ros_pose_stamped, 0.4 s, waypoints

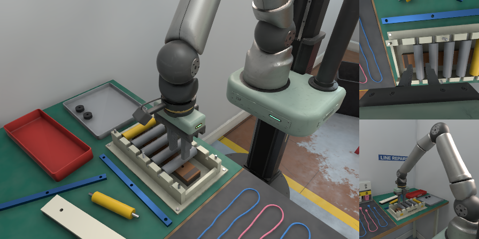R 489 65 80, 0 0 -100, 2 -100 0, 30. Base. Camera 786 392 539, -52 -57 -64, -73 68 -1
pose: {position: {x: 0.4893, y: 0.0645, z: 0.0797}, orientation: {x: -1.000, y: -0.009, z: -0.001, w: 0.002}}
gripper: {position: 0.0297}
base: {forward: 0.0000, left: 0.0000, turn_left: 0.000}

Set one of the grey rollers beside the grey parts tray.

pose: {position: {x: 0.4886, y: 0.0641, z: 0.0435}, orientation: {x: -1.000, y: -0.008, z: 0.001, w: 0.000}}
base: {forward: 0.0000, left: 0.0001, turn_left: 0.000}
